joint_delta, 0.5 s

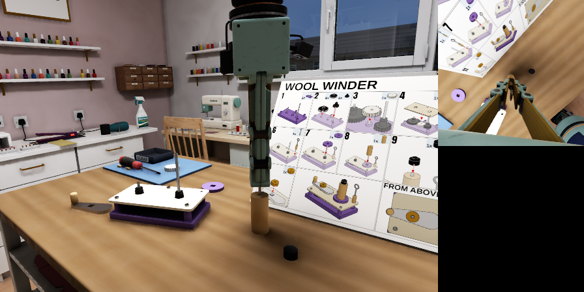R joints 11 33 122 0 25 53, 652 -116 114, 0 0 -100, -90 -44 0, 13. Torso joints 160. Base. Camera 208 -296 270, 84 49 -22, 50 -87 -4

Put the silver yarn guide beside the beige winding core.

R500507502500490500498 B500500500
